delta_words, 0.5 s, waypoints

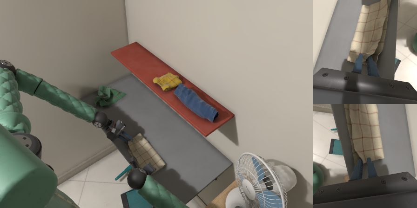R -35 1130 600, 22 79 57, 65 -56 52, 15. L -153 1131 799, 71 69 -15, -66 58 -49, 15. Base. Camera 1164, 0 72 69, 100 0 0

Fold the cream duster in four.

R left 15 up 21 near 21 tipleft 1 open 3 L left 25 up 23 near 12 tipaway 3 cw 2 tipleft 2 open 3 B500500500
